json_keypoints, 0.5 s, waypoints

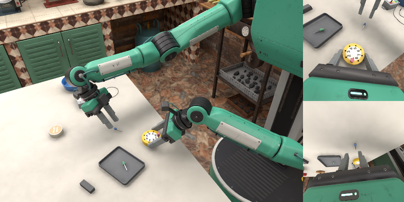R 760 -247 50, -28 45 -85, -85 -52 0, 30. L 664 -117 18, 52 -52 -68, -71 -71 0, 69. Camera 1008 415 686, -42 -66 -62, -82 57 -5
{"right": {"points": [793.2, -300.5, 151.8, 781.5, -233.5, 49.7, 738.6, -259.8, 49.8]}, "left": {"points": [602.3, -54.7, 99.2, 632.8, -148.5, 17.6, 696.0, -85.6, 17.7]}}

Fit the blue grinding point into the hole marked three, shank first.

{"right": {"points": [793.9, -301.4, 148.1, 780.8, -235.0, 45.9, 738.3, -261.9, 46.2]}, "left": {"points": [602.2, -54.2, 99.0, 634.2, -146.8, 17.6, 694.7, -86.5, 17.6]}}
